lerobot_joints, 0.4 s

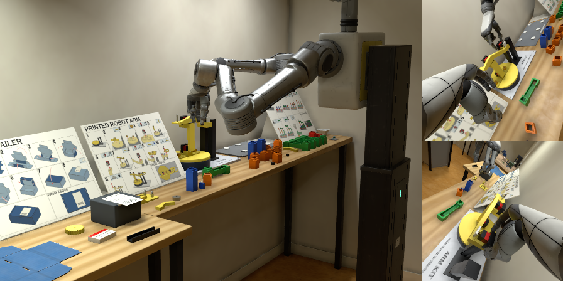R joints 74 24 -62 71 95 -62 -35, 710 62 220, 0 -1 -100, 3 100 -1, 27, tips 14 20 134, 16 80 135, 7 47 72, -11 45 64. L joints 16 62 -12 134 61 -76 19, 532 314 252, 0 0 -100, -84 54 0, 58, tips 13 -13 134, 26 -88 135, 7 -88 135, -11 -43 71. Torso joints 814. Base. Camera -759 2057 604, 57 -80 -20, -82 -58 0
{"right_j1.pos": 74.2, "right_j2.pos": 24.1, "right_j3.pos": -62.1, "right_j4.pos": 71.0, "right_j5.pos": 94.6, "right_j6.pos": -62.4, "right_j7.pos": -34.7, "right_grip.pos": 26, "right_thumb_x.pos": 13.6, "right_thumb_y.pos": 20.2, "right_thumb_z.pos": 134.0, "right_index_x.pos": 16.4, "right_index_y.pos": 79.5, "right_index_z.pos": 135.5, "right_middle_x.pos": 6.7, "right_middle_y.pos": 47.3, "right_middle_z.pos": 72.0, "right_ring_x.pos": -10.8, "right_ring_y.pos": 45.5, "right_ring_z.pos": 64.2, "left_j1.pos": 16.0, "left_j2.pos": 61.8, "left_j3.pos": -12.3, "left_j4.pos": 133.7, "left_j5.pos": 60.9, "left_j6.pos": -76.1, "left_j7.pos": 18.7, "left_grip.pos": 56, "left_thumb_x.pos": 12.5, "left_thumb_y.pos": -13.4, "left_thumb_z.pos": 133.6, "left_index_x.pos": 25.6, "left_index_y.pos": -88.1, "left_index_z.pos": 135.3, "left_middle_x.pos": 6.8, "left_middle_y.pos": -87.8, "left_middle_z.pos": 135.3, "left_ring_x.pos": -10.6, "left_ring_y.pos": -43.3, "left_ring_z.pos": 71.2, "t1.pos": 814.5, "forward.pos": 0.0, "left.pos": 0.0, "turn_left.pos": 0.0}

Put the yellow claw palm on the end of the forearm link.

{"right_j1.pos": 75.1, "right_j2.pos": 25.8, "right_j3.pos": -61.6, "right_j4.pos": 73.9, "right_j5.pos": 94.2, "right_j6.pos": -62.9, "right_j7.pos": -31.2, "right_grip.pos": 25, "right_thumb_x.pos": 13.5, "right_thumb_y.pos": 20.4, "right_thumb_z.pos": 134.0, "right_index_x.pos": 16.5, "right_index_y.pos": 80.1, "right_index_z.pos": 135.4, "right_middle_x.pos": 6.8, "right_middle_y.pos": 47.0, "right_middle_z.pos": 79.5, "right_ring_x.pos": -10.8, "right_ring_y.pos": 44.1, "right_ring_z.pos": 70.7, "left_j1.pos": 12.5, "left_j2.pos": 62.6, "left_j3.pos": -10.4, "left_j4.pos": 132.3, "left_j5.pos": 60.4, "left_j6.pos": -74.0, "left_j7.pos": 17.5, "left_grip.pos": 39, "left_thumb_x.pos": 14.2, "left_thumb_y.pos": -23.2, "left_thumb_z.pos": 134.1, "left_index_x.pos": 25.6, "left_index_y.pos": -78.1, "left_index_z.pos": 135.3, "left_middle_x.pos": 6.8, "left_middle_y.pos": -78.0, "left_middle_z.pos": 135.3, "left_ring_x.pos": -10.6, "left_ring_y.pos": -43.5, "left_ring_z.pos": 70.8, "t1.pos": 814.5, "forward.pos": 0.0, "left.pos": 0.0, "turn_left.pos": 0.0}
